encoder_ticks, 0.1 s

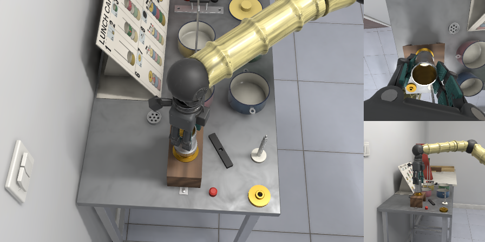R joints 132 47 56 99 -63 -85 -121, 739 -282 181, 0 0 -100, -29 -96 0, 49. Torso joints 476. Base. Camera 700 206 1157, 5 -47 -88, -99 -12 1
3549,2584,2681,3178,1329,1082,675,49,476,0,0,2048

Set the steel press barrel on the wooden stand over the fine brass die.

3547,2585,2679,3182,1327,1087,678,39,476,0,0,2048
